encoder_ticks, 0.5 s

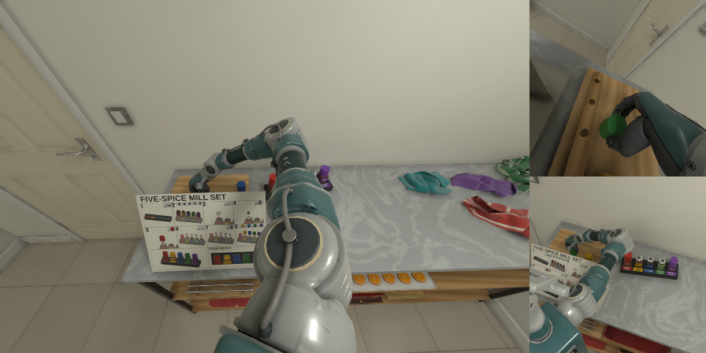R joints 67 74 -101 76 95 -20 -5, 537 -478 68, -1 1 -100, 100 7 -1, 36, tips 15 21 124, 24 72 125, 6 72 125, -9 40 58, -21 40 53. Torso joints 846. Base. Head -70 45. Camera 81 -84 710, 24 -67 -71, -94 -34 0
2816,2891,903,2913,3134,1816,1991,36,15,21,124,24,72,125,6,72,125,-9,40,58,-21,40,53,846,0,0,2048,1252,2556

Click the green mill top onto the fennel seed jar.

2856,3034,933,3039,3047,1734,2101,21,21,67,104,21,47,117,5,48,115,-10,42,57,-21,42,51,846,0,0,2048,1252,2556
